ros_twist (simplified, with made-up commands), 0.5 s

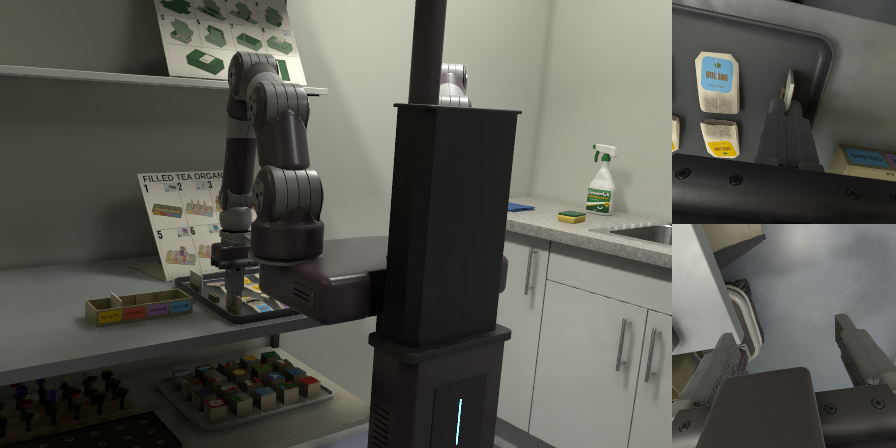R 330 -425 86, 0 0 -100, 0 -100 0, 94. L 363 130 41, -1 0 -100, 0 100 0, 3. Base. Camera -887 774 475, 79 -58 -18, -58 -81 5

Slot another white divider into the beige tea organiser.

right_twist: {linear: {x: 0.000, y: 0.000, z: 0.000}, angular: {x: 0.00, y: 0.00, z: 0.00}}
right_gripper: {position: 0.094}
left_twist: {linear: {x: 0.001, y: 0.002, z: 0.021}, angular: {x: 0.00, y: 0.00, z: 0.00}}
left_gripper: {position: 0.000}
cmd_vel: {linear: {x: 0.000, y: 0.000}, angular: {z: 0.000}}
